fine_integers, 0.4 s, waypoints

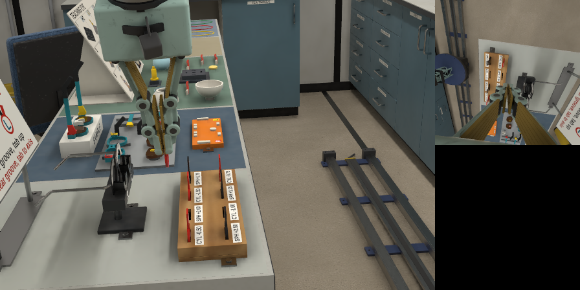R 865 365 184, -2 -29 -96, 100 -1 -2, 1. Camera 797 1207 512, -2 -92 -38, -100 4 -5
86514,36468,18410,20749,20675,-3225,141

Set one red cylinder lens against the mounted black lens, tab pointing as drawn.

91248,37630,16970,18948,19031,-5548,1
